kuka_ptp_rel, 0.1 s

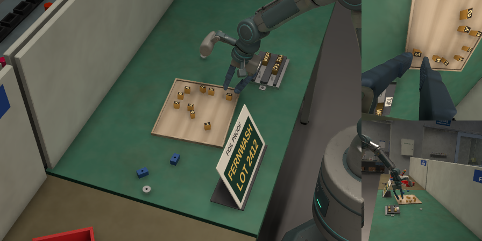R joints 37 17 121 11 28 62, 449 -283 55, 26 -8 -96, 91 -30 27, 22. Torso joints 39. Base. Camera 547 1064 1225, 3 -71 -70, -100 -2 -3

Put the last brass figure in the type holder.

; hold
